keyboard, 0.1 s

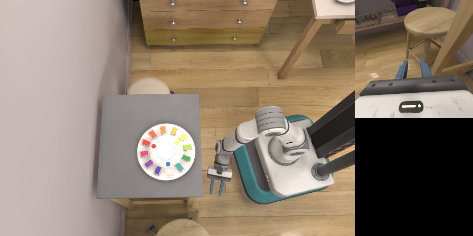R 176 1608 182, -16 53 -83, -98 1 19, 32. Base. Camera 2072, 0 95 33, 100 0 0

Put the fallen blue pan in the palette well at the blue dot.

> a1 f2 w1 e1
